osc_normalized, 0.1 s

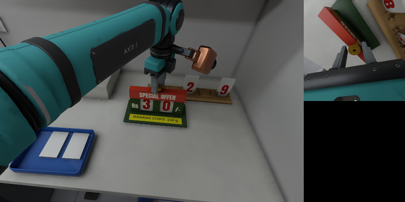R 545 -130 142, -1 0 -100, 96 -29 -1, 38. Camera 102 -206 497, 71 15 -69, 25 -97 4

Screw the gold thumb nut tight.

[0.001, -0.004, -0.003, -0.009, 0.005, 0.333, 0.31]
